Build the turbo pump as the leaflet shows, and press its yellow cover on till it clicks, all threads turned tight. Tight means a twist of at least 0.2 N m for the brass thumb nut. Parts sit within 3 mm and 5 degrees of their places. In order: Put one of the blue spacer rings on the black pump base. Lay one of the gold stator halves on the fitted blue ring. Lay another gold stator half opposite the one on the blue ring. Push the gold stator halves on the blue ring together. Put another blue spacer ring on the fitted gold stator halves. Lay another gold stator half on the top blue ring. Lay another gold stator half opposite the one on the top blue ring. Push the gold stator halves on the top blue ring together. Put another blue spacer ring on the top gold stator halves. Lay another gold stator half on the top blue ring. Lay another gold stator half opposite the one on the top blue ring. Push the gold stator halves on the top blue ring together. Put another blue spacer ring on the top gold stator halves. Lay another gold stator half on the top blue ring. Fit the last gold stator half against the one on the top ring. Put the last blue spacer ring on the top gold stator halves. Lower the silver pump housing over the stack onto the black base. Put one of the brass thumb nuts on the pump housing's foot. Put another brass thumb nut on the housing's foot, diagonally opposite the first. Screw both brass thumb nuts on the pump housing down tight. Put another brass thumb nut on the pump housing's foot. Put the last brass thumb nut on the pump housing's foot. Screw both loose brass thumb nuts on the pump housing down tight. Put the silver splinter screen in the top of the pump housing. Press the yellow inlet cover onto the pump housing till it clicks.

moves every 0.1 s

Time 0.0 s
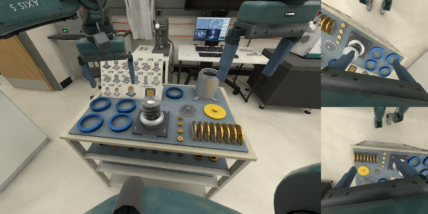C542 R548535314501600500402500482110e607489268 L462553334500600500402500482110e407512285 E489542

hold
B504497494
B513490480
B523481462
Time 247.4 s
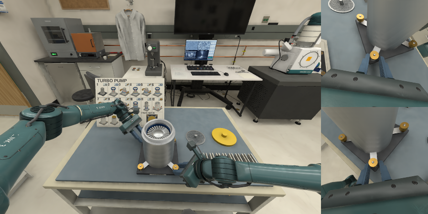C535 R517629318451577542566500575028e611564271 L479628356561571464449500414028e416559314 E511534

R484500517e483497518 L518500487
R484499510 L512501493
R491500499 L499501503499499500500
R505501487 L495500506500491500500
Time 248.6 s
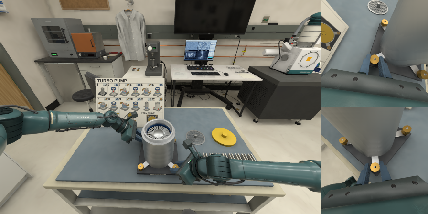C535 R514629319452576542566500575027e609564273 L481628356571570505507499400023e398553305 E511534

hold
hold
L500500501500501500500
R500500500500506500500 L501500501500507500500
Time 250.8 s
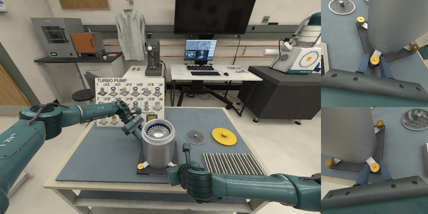C535 R515629320482577562596500528030e599579274 L481628355562570466452500412030e415558313 E511534

R498500499500476500500 L500500501500476500500
R498500499500473500500 L500500502500474500500
R499500500500480500500 L500500502500480500500
R500499500500491500500e506488501 L500500501500490500500
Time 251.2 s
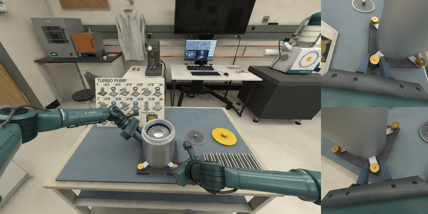C535 R514629320462577552581500558030e606572272 L482628355570571488484499401030e403556308 E511534

R500500499500498500470 L499500500500498500470
R500500500 L499500500
hold
hold
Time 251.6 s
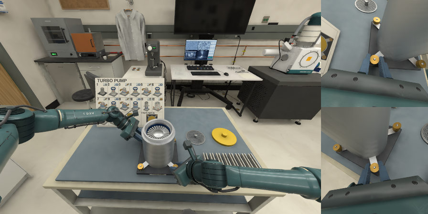C535 R514629320461576552580500560023e606570273 L481628355570571490486499401024e402556307 E511534

hold
hold
R500500500500503500500 L500500500500503500500
R500500500500509500500 L500500500500509500500e510500506
R501500500500516500500 L500500500500516500500
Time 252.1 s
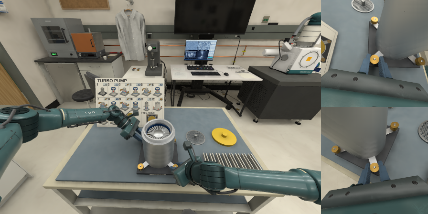C535 R515629320466576555585499553024e606572273 L481628355569570483477499403024e404556308 E511534

R501501501499522501500 L500500499501521500500
R501501501499522501500 L500499499501521500500
R501501500500519500500 L500499499500519500500
R500501500500513500500 L501499499500512500500
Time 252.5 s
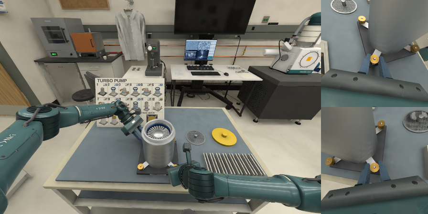C535 R515629320483576562596499527024e599580274 L481628355561571465450499413023e414559313 E511534

L501499499500505500500
hold
hold
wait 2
R500500500500501501510 L501499499500500499511
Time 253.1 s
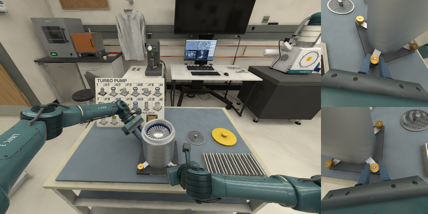C535 R515629320484576563597499525024e598581274 L481628355560571463449500414023e416559314 E511534

hold
R500500500
hold
hold
hold
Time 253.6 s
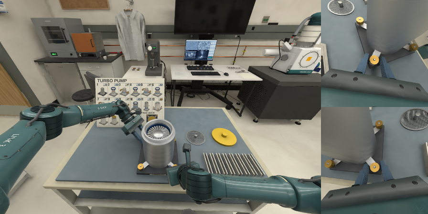C535 R515629320484576563597500524034e598581274 L481628355561570463448500414034e416559314 E511534

L500501501500494501500
L500501502500488500500
L499500502500486500500
L499500501500487500500
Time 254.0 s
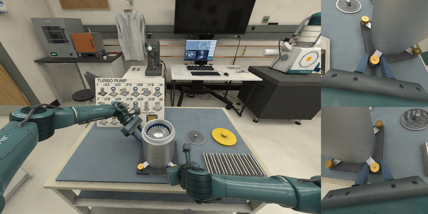C535 R515629320484576563597500524034e598581274 L481628355565571472461500408034e411558312 E511534

L500500500500493500500
L500500500500498500500
hold
L500500500500500500466
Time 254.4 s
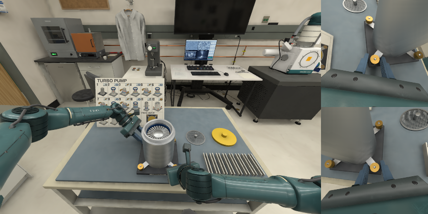C535 R515629320484576563597500524034e598581274 L481628355567571477468500405034e408558310 E511534

hold
hold
hold
hold
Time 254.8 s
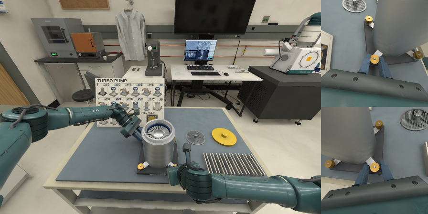C535 R515629320484576563597500524034e598581274 L481628355567571477467499405024e408558310 E511534

L500500500500503500500
L500500500500507500500
L501500500500510500500
L501500500500511500500
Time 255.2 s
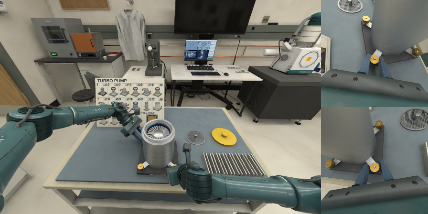C535 R515629320484576563597500524034e598581274 L481628355564571471459499409024e411559312 E511534

L501500500500510500500
L501499500500508500500
hold
hold
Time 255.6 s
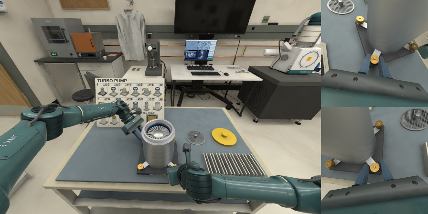C535 R515629320484576563597500524034e598581274 L481628355560571463449499414023e416559314 E511534

L501500500500501499500
L501500500500502499500
L500500500500502500500
L500500500500502500500
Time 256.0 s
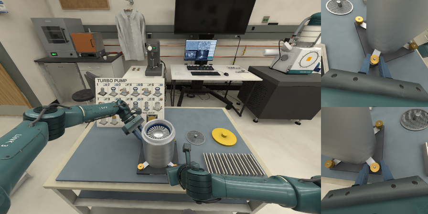C535 R515629320484576563597500524034e598581274 L481628355560570462446500416023e417560314 E511534

L500500500500502500500
hold
L501500500500501500500
hold
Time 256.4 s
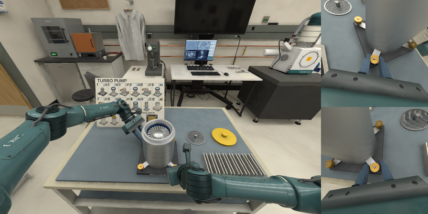C535 R515629320484576563597500524034e598581274 L481628355559570460444500417023e419560315 E511534

hold
R501493497499497499500e504492503 L501500500500500500511
R501487495498492499500e509485503
R500487493498482499500e518479498 L500500500
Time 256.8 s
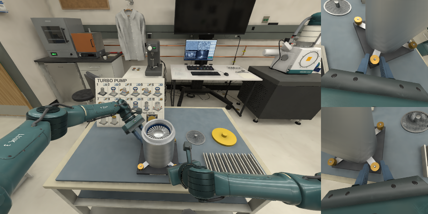C535 R515626319482577561596500529034e600578275 L481628355559570460444500417034e419560315 E511534

R500489492498473499500e525473494 L499499500
R500490492499469500500e527471491 L497493501500498500500
R503491494500470501496e525470490 L495486503501494501500e485486497
R516495504499480500500e521470491 L493483506501484501500e472483491
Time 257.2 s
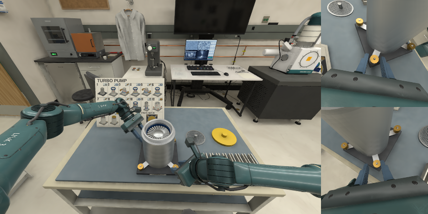C535 R516622316458578546574500567031e610565271 L480625356560571463448500415034e416557314 E511534

R529500516496492498500 L493485506500476500500e463485484
R538503526493500496500 L493489505500478499500
R542505531492505495500 L496493504500486499500
R541506534492507494500 L498497502500493499500
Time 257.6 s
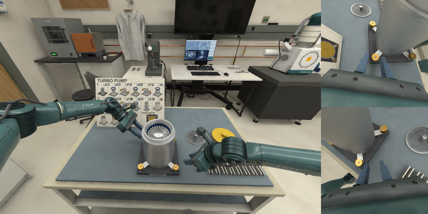C535 R532623326460584537572503570030e615555269 L478619358568571482475500403034e403552309 E511534

R536506537492508493500
R527506540492508494500 L500500500
R522505543492508494500
R516505547493508493500e471496528
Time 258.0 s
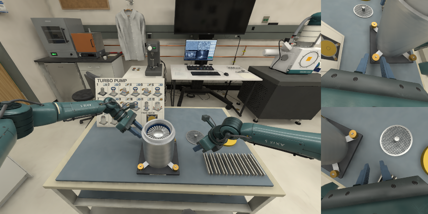C535 R545626343473591530580504560030e610553275 L477619358569570484477500403034e402552308 E511534

R511505549493508493500
R508505546494508493500
R505504540496507494500
R503503528497504496500
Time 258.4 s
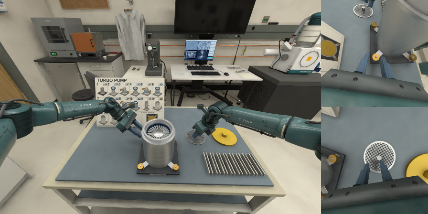C535 R549627363484596524586501551030e593553287 L477619358569570484477500403034e402552308 E511534

R502502517498503497500
R502501508
hold
hold
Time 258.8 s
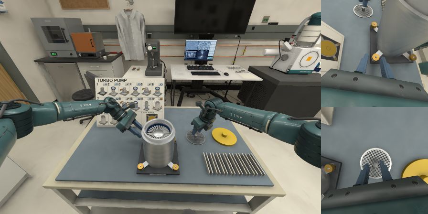C535 R549628368487597522587500548030e587554290 L477619358569570484477500403034e402552308 E511534

hold
hold
R500504499
R501508499
R501512499
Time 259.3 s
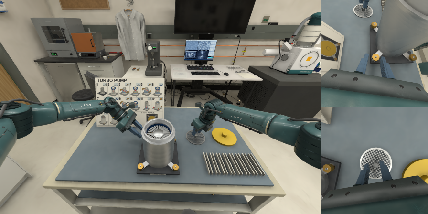C535 R550629367488597522588500548030e588555290 L477619358569570484477500403034e402552308 E511534

R501514499
R501513498
R501509499
hold
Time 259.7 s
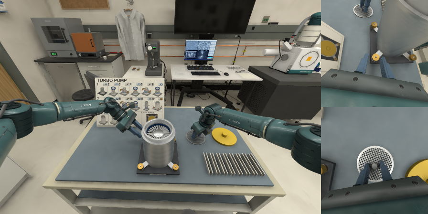C535 R550635367488597522587500548030e587558290 L477619358569570484477500403034e402552308 E511534

hold
R500500500500500500470
hold
hold
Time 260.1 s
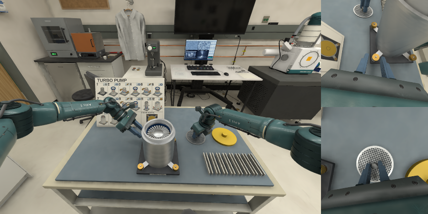C535 R550635367488597522587500549017e587558290 L477619358569570484477500403034e402552308 E511534

hold
hold
hold
R500499500
R500492500
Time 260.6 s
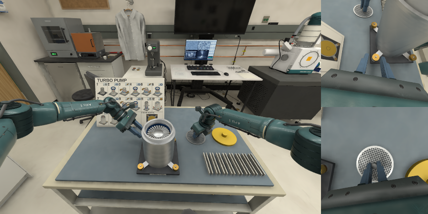C535 R550635367488597522587500548015e587558290 L477619358569570484477500403034e402552308 E511534

R499483499
R497471498500499500500
R494461496500498500500
R491454494500497500500
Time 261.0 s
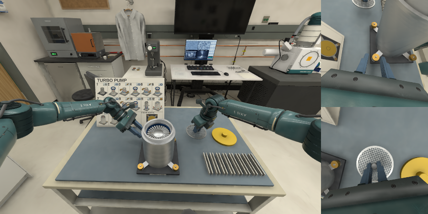C535 R548620366487597523587500550015e590551289 L477619358569570484477500403034e402552308 E511534

R488451493500496500500
R487452492500496500500
R487452492499496500500
R487453492499496500500
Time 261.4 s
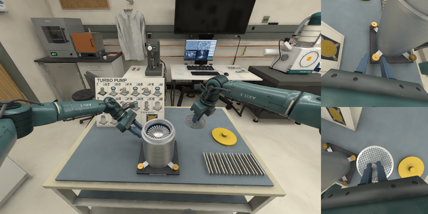C535 R543599363486597522583500555015e592540289 L477619358569570484477500403034e402552308 E511534

R484453491500496500500
R481459489500496500500
R477466487499496500500e493479500
R472473484500496500500
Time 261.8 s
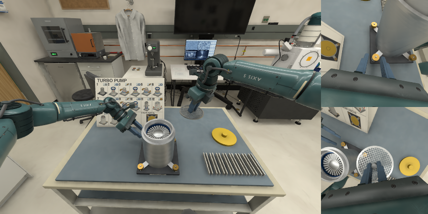C535 R533581357485597521580500560015e590531288 L477619358569570484477500403034e402552308 E511534

R468480481500496500500
R463488479500496500500
R460494478500496500500
R458502476499496500500
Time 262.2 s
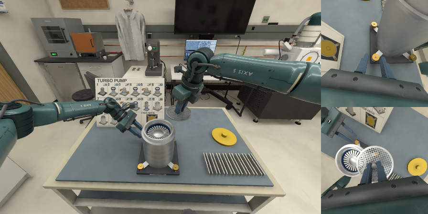C535 R517577348484597520576500565015e585526290 L477619358569570484477500403034e402552308 E511534

R457507475500496500500
R458512476500496501500
R462516479500496501500
R474517486
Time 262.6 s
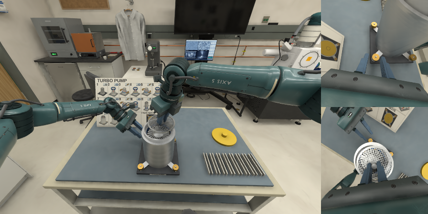C535 R499583338482597519572500569015e577527293 L477619358569570484477500403034e402552308 E511534

R487514493500499500500
R497507498
R500502499
hold
hold
